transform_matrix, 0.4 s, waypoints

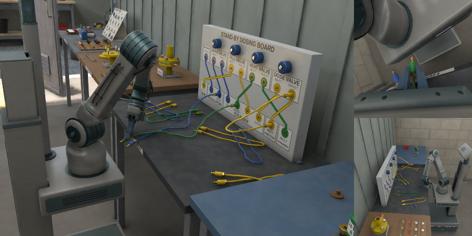R 239 39 1, -39 -30 -87, 39 80 -46, 14. Base. Camera -189 -1175 604, 44 82 -37, 89 -46 4
matrix: -0.833 0.387 -0.395 0.239 0.516 0.801 -0.303 0.039 0.199 -0.456 -0.867 0.001; gripper: 0.014
base: 0.000 0.000 0.000

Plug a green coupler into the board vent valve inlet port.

matrix: -0.833 0.387 -0.395 0.236 0.516 0.801 -0.303 0.051 0.199 -0.456 -0.867 0.039; gripper: 0.000
base: 0.001 0.000 -0.001
